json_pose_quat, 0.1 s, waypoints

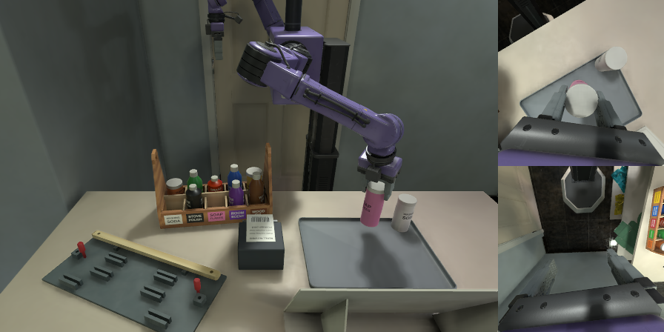R 344 -48 421, 0 0 -100, -13 99 0, 94. L -141 572 158, -19 -22 -96, -76 65 0, 51. Base. Camera 206 1292 640, 1 -87 -49, -100 -1 -1
{"right": {"position": [0.344, -0.048, 0.421], "rotation": [0.002, -0.067, 0.998, 0.001], "gripper": 0.094}, "left": {"position": [-0.141, 0.572, 0.158], "rotation": [0.135, 0.412, -0.899, 0.062], "gripper": 0.051}, "base": [0.000, 0.000, 0.000]}

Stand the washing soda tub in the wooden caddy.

{"right": {"position": [0.345, -0.048, 0.421]}, "left": {"position": [-0.031, 0.582, 0.198], "rotation": [0.137, 0.412, -0.899, 0.062], "gripper": 0.041}}
